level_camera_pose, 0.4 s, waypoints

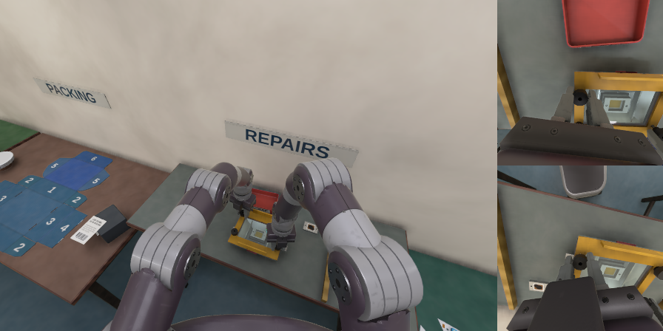R 108 785 390, 0 100 1, -100 0 -1, 27. L -23 785 536, 0 100 1, 86 1 -51, 27. Base. Camera 1842, 0 69 72, 100 0 0
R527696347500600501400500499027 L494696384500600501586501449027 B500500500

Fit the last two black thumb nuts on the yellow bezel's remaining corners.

R527698347500600501400500498000 L494698384500600502586501449000
